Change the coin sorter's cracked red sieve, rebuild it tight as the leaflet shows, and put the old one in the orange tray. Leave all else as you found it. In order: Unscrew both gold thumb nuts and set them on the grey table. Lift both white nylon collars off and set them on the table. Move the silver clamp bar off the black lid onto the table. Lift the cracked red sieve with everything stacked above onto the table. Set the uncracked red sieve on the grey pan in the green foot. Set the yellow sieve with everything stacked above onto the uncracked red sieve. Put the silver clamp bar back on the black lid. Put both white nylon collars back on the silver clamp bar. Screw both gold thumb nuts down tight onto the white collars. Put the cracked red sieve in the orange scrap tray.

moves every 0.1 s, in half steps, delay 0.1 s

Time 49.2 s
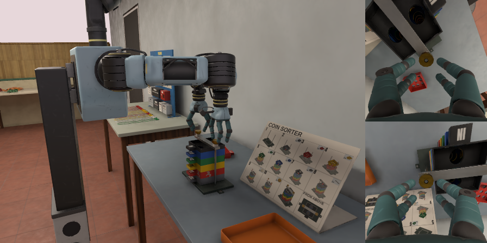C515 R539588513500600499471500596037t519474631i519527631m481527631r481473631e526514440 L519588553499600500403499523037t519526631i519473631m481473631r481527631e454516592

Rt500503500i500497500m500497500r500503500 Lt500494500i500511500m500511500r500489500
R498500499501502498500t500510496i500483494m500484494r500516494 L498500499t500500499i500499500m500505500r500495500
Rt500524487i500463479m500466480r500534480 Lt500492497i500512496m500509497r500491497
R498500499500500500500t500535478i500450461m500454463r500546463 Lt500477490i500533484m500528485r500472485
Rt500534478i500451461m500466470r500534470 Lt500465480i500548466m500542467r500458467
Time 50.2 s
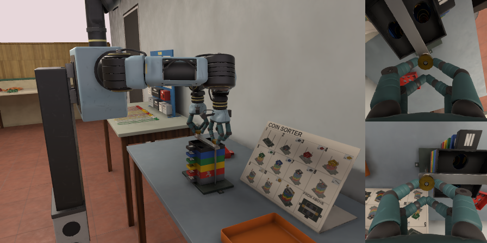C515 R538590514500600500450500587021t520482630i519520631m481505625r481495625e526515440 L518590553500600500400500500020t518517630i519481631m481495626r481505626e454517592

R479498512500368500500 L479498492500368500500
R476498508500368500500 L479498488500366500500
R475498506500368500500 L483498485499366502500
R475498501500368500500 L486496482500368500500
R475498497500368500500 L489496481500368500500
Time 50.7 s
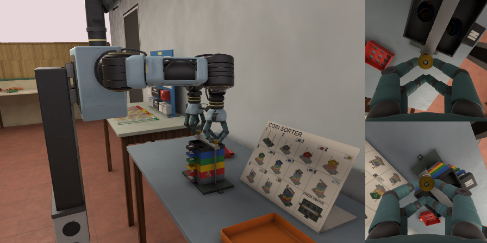C515 R535590516500600500401500514021t518482630i519520631m481505625r481495625e526515442 L514590551500600500438500422020t518517630i519481631m481496626r481505626e452517594

R475498492500368500500 L492496480500368500500
R477498489500368500500 L496498480500366500500e511498490
R478498485500368500500e501492489 L501498480500366500500
R480498482501370498500 L505496480500368500500
R484498479501370498500 L506496483500368500500
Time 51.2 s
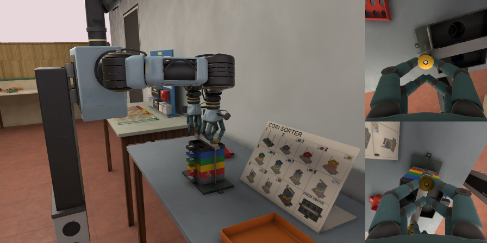C515 R531590515499600500429500430021t518482630i519519631m481505625r481495625e526515441 L513590547500600500524500403020t518517630i519481631m481495626r481505626e453517593

R486498478498370499500 L510498485500368500500
R492498476498368499500 L512498488500368500500
R496498476498368499500 L516498490500368500500
R499496475500370500500 L516496494500366500500
R503496475500370500500 L517498497500366500500
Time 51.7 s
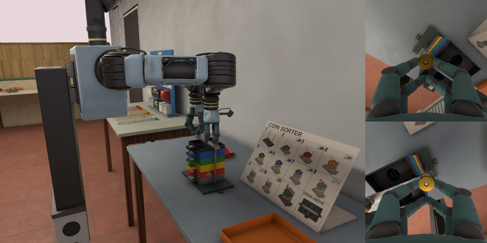C515 R529590511500600500512500401021t518482630i519519631m481505625r481495625e526514438 L516590544500600499591500459020t518517630i519481631m481496626r481505626e456518590

R507498477500370500500 L517498501502366501500
R512498479500368500500 L515496505502368501500
R513498482500370500500 L514496507502368501500
R516496485500370500500e501494494 L513498511500368500500i499550458
R519496489501370498500e500494496 L511498514500368500500
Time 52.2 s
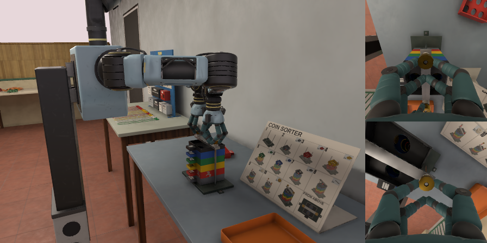C515 R531590508500600500586500449021t518482630i519519631m481505625r481495625e526514434 L520590544500600499588501548020t518517630i519481631m481495626r481505626e458519587

R519496493501368498500e500498500 L507496517500368500500
R521496497500368500500e502498505 L505496518502368501500
R520496501500370500500 L499498520502368501500e499496502
R520496505500370500500 L497498521502368501500
R517496510500370500500 L493496519500368500500
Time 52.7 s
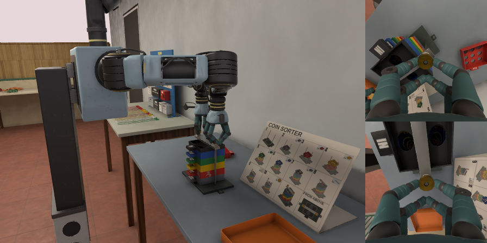C515 R536590507500600500593500537021t518482630i519519631m481505625r481495625e526513434 L523590548500600500516500599020t518517630i519481631m481496626r481505626e458520587

R515496511500376500500t500527486i500458472m500473480r500527480 L491496518499374502500t501472485i499542471m500528478r500472478
R509496509500410500500t500510497i500483494m500490495r500510495 L492496512499408502500t500490497i500517494m500511494r500489494
R505496504501448498500t500499500i500501500m500501500r500499500 L493498505499446502500t500501500i500499500m500499500r500501500
Rt500497500i500503500m500503500r500497500 Lt500503500i500497500m500497500r500503500
R498498499t500496500i500505500m500504500r500496500 L496498498500494500500t500505500i500495500m500495500r500505500
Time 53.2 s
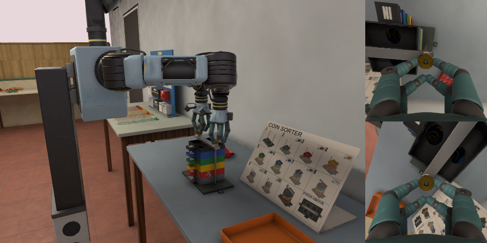C515 R538589509500600500551500586025t518480630i519521631m481506626r481494626e526514436 L522590551500600499451501587024t518519630i519479631m481494627r481506627e457520589

R498500499500500500500t500492500i500507500m500513503r500487503 L496498498t500509500i500492499m500485502r500515502
R498500499m500516504r500484504 Lt500509501i500494500m500484504r500516504
Rt500497501i500503500m500515504r500485504 Lt500504501i500497500m500485504r500515504
Rm500510503r500490503
Ri500499500m500506502r500494502 Li500501500m500495501r500505501
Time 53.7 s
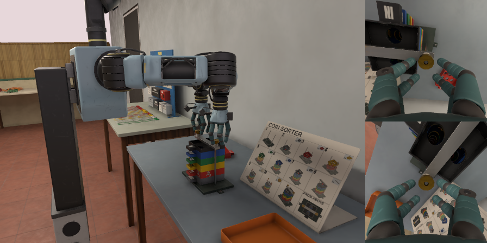C515 R538589509500600500550500587039t518473631i519528631m481522630r481478630e526514436 L522589551500600499450501587040t518528631i519472631m481477630r481523630e456520589

hold
R493498497500526500500 L498498495500526500500m500498500r500502500
R487498494502570501500 L497500488503572499500
R481500493502614501500m500501500r500499500 L495500482503614499500
R478500496500640500500 L490500480503640499500
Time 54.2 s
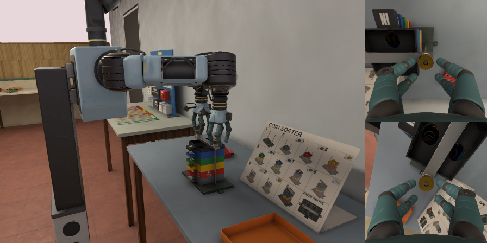C515 R537589509500600500566500575038t518473631i519527631m481526631r481474631e526514436 L522590550500600500469500595039t518527631i519473631m481473631r481527631e457520589

R476500500500650500500e501496507 L486498482500648500500
R478498505500652500500 L485498486500652500500
R482498509500652500500 L484500492500652500500
R488500512500652500500 L484500497500654500500
R492500512500652500500t500504499i500495499m500494499r500506499 L484500501500652500500t500495500i500505500m500505500r500495500
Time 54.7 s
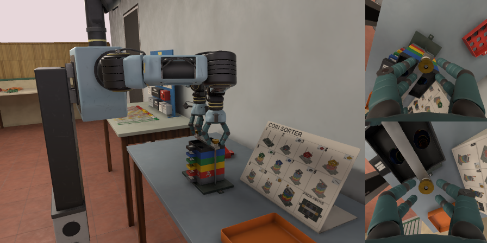C515 R534589509500600500598500481038t518473631i519527631m481527631r481473631e526513436 L520590547500600500566500575039t518527631i519473631m481473631r481527631e457519589

R497500512500654500500t500517495i500476492m500476492r500524492 L487500505500652500500e495492506
R500498509500654500500t500505499i500493499m500493499r500507499 L490500506500652500500t500499500i500501500m500501500r500499500e498488504
R503498508500652500500t500517494i500475490m500475490r500525490 L494500508500654500500t500490497i500515496m500514496r500486496e499492502
R503500504500652500500t500494502i500509503m500509503r500491503 L495500506500654500500t500499500i500502500m500501500r500499500
R502500501500652500500i500511504 L496500505500652500500t500491498i500512497m500512497r500488497
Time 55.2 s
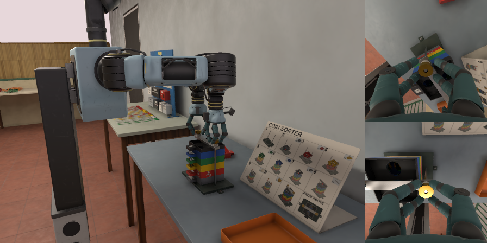C515 R534590512500600500531500405007t518487628i519511627m481508626r481492626e526514438 L518590548500600500598500478023t518520630i519481630m481481630r481519630e456518590

R498500499500654500500t500488504i500517505m500516505r500484505e500498504 L496500500500652500500t500503501i500495501m500495502r500505502
R498500499500654500500t500495502i500509503m500509503r500489503 L497500501500652500500
R498500499500654500500t500499501i500502500m500503501r500496501 L498500499500652500500
R498498499500652500500t500501500i500498499r500499500 L498500499500652500500
R498498499500652500500r500501500 L498498499500652500500r500501500
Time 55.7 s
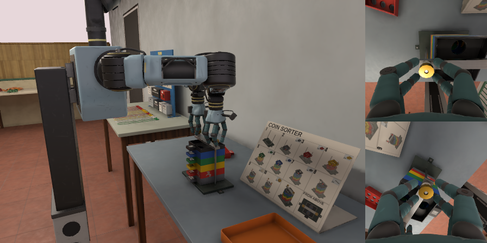C515 R534590512500600500431500428031t518477631i519524632m481523631r481477631e526514438 L518590548500600500529500404026t518521631i519479631m481479631r481521631e456518590

R498498499500652500500 L498498499500654500500
R498500499499652502500i500499500e500496504 L498498499500654500500
R496500498499652502500 L498500499500654500500
R497500501499652502500 L498500499500652500500
R497500501500654500500 L497500501500652500500
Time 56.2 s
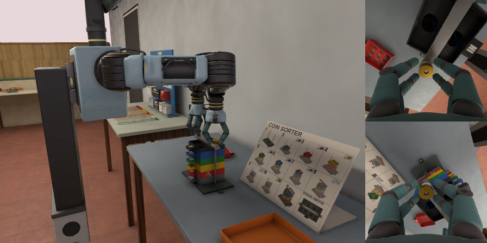C515 R534590512500600500403500525028t518478631i519522631m481522631r481478631e526514438 L518590548500600501429500429027t518522631i519478631m481478631r481522631e456518590

R498500499500654500500t500512500i500489500m500488500r500512500 L497500501500652500500t500489500i500511500m500512500r500488500e500494500
R496500498500654500500i500488500 L497500501500652500500
R496498498500626500500t500504499i500494499m500494499r500506499 L498500499500628500500t500492500i500508500m500508500r500492500
R498498499500580500500t500515493i500476489m500476489r500524489 L498498499500582500500t500491496i500514495m500515494r500485494
R498498499500512500500t500524487i500466479m500465478r500535478 L498498499500512500500t500482490i500527484m500528483r500472483
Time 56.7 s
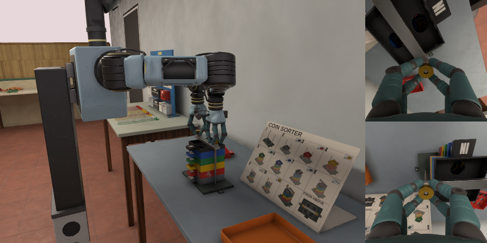C515 R534590512500600500469500595010t518487631i519513631m481513631r481487631e526514438 L518590548500600500402500521008t518512631i519488631m481488631r481512631e456517590

R498498499500440500500t500529482i500461470m500460469r500540469 L498498499500440500500t500478487i500532478m500533477r500468477
R496498498500386500500t500524484i500465471m500466471r500534471 L496496498500386500500t500483490i500527483m500524484r500476484
R496496498500356500500t499517490i500472479m500473480r500528479 L496496498500356500500t500482489i500530478m500529478r500470477
R497496496500346500500t498511495i500477486m500480487r500522486e500496504 L496494500500344500500t499483490i500530477m500532476r500467475
R497496496501342498500t498509495i500478486m500481488r500521486 L496494500498342499500t499486492i500529479m500530478r500469477
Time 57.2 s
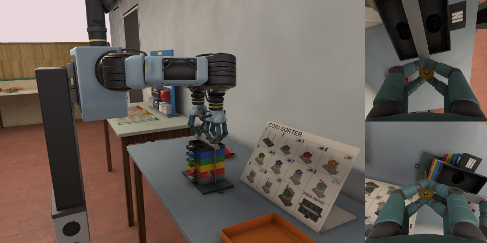C515 R534590512499600500427499568000t521499626i519505628m481501627r481496628e526515438 L518591548500600501404500471000t520501625i519495628m481495628r481506628e456518590

R497498496501342498500t498507497i500481489m500485491r500519489 L496494498499342497500i500529479m500529479r500470478
R499498497501342498500t498504499i500487493m500490495r500513494 L496496498501342498500t499489494i500527481m500527482r500472481e504498497
R499498497500342500500t498501501i500491497m500495498r500508497 L496496498500342500500t499490495i500525483m500524484r500474483
R499498497500344500500t498498501i500495498m500498499r500505498 L496496498500342500500t499492496i500522485m500522486r500476485
R498498499500344500500t498497501i500497499m500499500r500503499e500496504 L496496498500342500500t498493497i500520487m500520488r500478487
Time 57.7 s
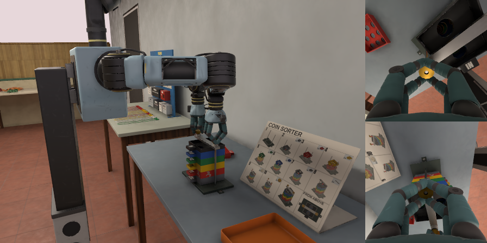C515 R534590512500600500406500465000t520498628i519506629m481502628r481495629e526514438 L518591549500600500483500402000t520501626i519495629m481496628r481506628e456518590

R498500499501342498500t498496501i500498499m500501500r500501499 L496496498501342498500t498495498i500517490m500517490r500481489
R498500499501342498500i500499500m500502501r500500501 L498496499501342498500t498497499i500514492m500515492r500483491
R498500499503342499500t499496502i500500501m500503501r500499501 L498496499501344498500t499499499i500511494m500512494r500486493
R498500499502342501500i500501501r500498501 L498496499501344498500t499500500i500508496m500509496r500489495
R498500499500342500500m500503501 L498496499500342500500t499501501i500506497m500507497r500491496
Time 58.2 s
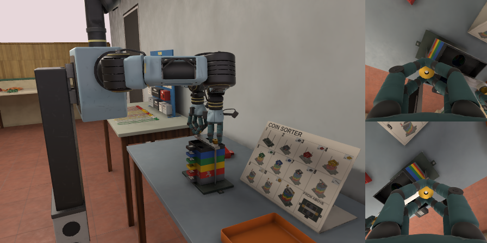C515 R534590512500600500488500401000t520494629i519507630m481504629r481495630e526514438 L518590549500600500580500440000t520502627i519495628m481495628r481507629e456518590

R498500499500342500500t499497501m500504502r500498501 L498496499500342500500t499500501m500508497
R498500499500342500500i500501500e500498504 L500498500500342500500i500506497m500507497r500491496e501498498
R498502499500344500500 L500498500501342498500t499500501i500505498m500506498r500492498
R498502499500344500500r500499500 L500498500501342498500t499502501i500503499m500504499r500495499
R497502501500342500500r500499500 L500498500500342500500t499503501i500501499m500502499r500497499
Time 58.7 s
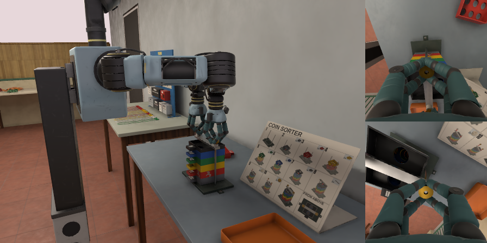C515 R534589512500600500583500444000t519492630i519508630m481506630r481493630e526514438 L518590548500600500590500544000t520503628i519494629m481494629r481507630e455519590

R497500501500342500500 L497498501500344500500t499504502i500501500m500501500r500498499
R498500499502342501500t499501500i500499500r500501500 L497498501500344500500t499504502i500500501m500500499r500499500
R498500499502342501500t499499500i500500501r500499500 L497498501500342500500t499504502i500499500m500499500r500499500
R498500499500342500500e500498500 L497500501500342500500i500499500r500501500
R496500498500342500500 L497500501500342500500t499503501
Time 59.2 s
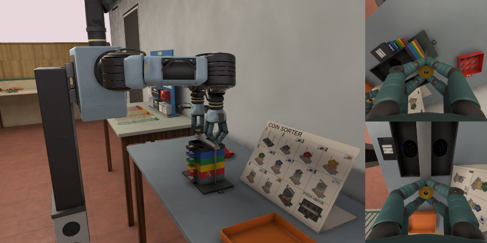C515 R534589512500600501588500548000t519492630i519508631m481506630r481491631e526515438 L518590548500600500502500600000t519506630i519493630m481492630r481507630e455520590

R496500498500368500500t500498501i500502500m500504501r500499500 L498500499500368500500t499503501i500498501m500499501r500502501e501500498
R496500498500414500500t500493501i500506500m500508501r500495500 L498500499500414500500t500507501i500493501m500494501r500507501
Rt500488501i500511500m500513501r500489501 Lt500512501i500487501m500488501r500512501
R497500501t500488500i500512500m500514501r500488500 Lt500512501i500486501m500487501r500513501
Ri500510500m500512500r500491500 Li500488500r500511500
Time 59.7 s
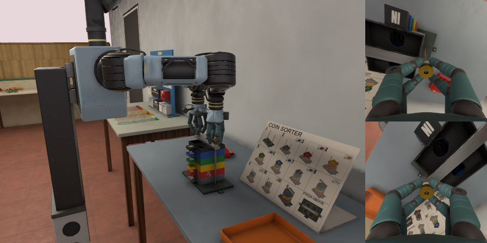C515 R534590512500600500536500593016t519483631i519515631m481515631r481485631e526514438 L518590548500600501437499578015t519516631i519485631m481485631r481515631e455520590

Ri500505500m500506500 Lt500504500i500494500m500495500r500506500
Rm500502500 Li500498500
hold
R498500499500508500500 L496498498500508500500
R498500499500548500500 L496498498498548499500
R498500499500596500500 L496498498498596499500
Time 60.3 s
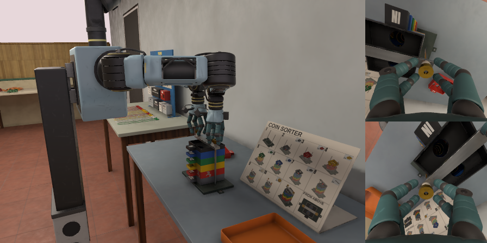C515 R534590512500600500536500593028t519478631i519522631m481522631r481478631e526514438 L518590548500600501437499578029t519522631i519477631m481478631r481522631e455520590

R496498498500634500500 L498498499498634499500
R496498498500652500500 L498498499500650500500
R496498498500656500500e500498504 L498498499501656498500
R498500499498658499500 L496498498501658498500
R498500499498658499500 L496498500501658498500
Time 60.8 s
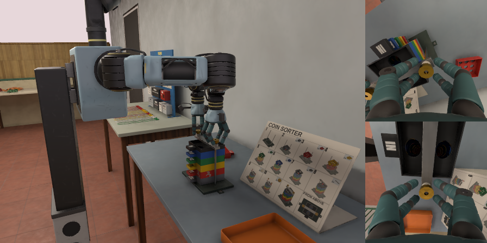C515 R534590512500600500593500536028t519478631i519522631m481522631r481478631e526515438 L518590548500600500515500599028t519522631i519478631m481478631r481523631e455520590

R498500499500658500500 L496500500500658500500
R498498499501658498500 L497500501500658500500
R498498499501656498500e501496503 L498500499501658498500
R496498498500656500500 L498498499501656498500e504496497
R496498498500658500500 L496498498501656498500
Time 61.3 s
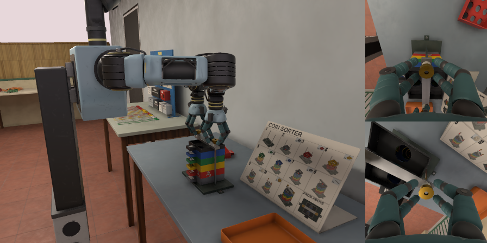C515 R534590512500600500574500433028t519478631i519522631m481522631r481478631e526514438 L518590548500600499595500531028t519522631i519478631m481478631r481523631e455519591

R497498501500658500500 L498496499501658498500
R498500499500658500500 L498498499501658498500
R498500499500658500500 L498498499501658498500
R498498499500658500500 L498498499500656500500
R498498499500658500500 L496498498500658500500
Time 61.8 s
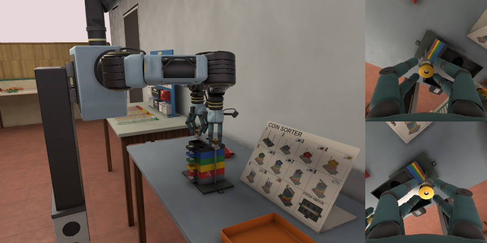C515 R534590512500600500474500403028t519478631i519522631m481522631r481478631e526514438 L518590548500600500571499429028t519522631i519478631m481478631r481523631e455518591

R498498499500658500500 L496498498500658500500
R496500498500656500500 L497498501501658498500
R496500498500656500500 L497500501501656498500
R496500498500658500500e499500506 L497500501501656498500e506492496
R498498499500658500500 L496500498500658500500
